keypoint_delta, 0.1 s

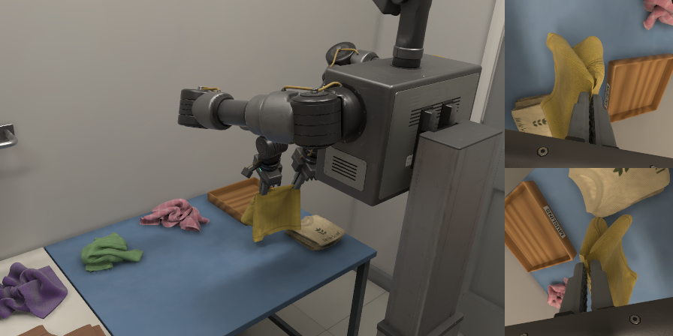R 175 728 1479, -25 92 29, 38 37 -84, 7. L 64 728 1427, -7 93 37, -42 -37 83, 3. Base. Camera 1755, 2 41 91, 100 -4 0

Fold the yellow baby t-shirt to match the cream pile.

R500500499498498504501501497 L500500499502501497498498504 B485501451
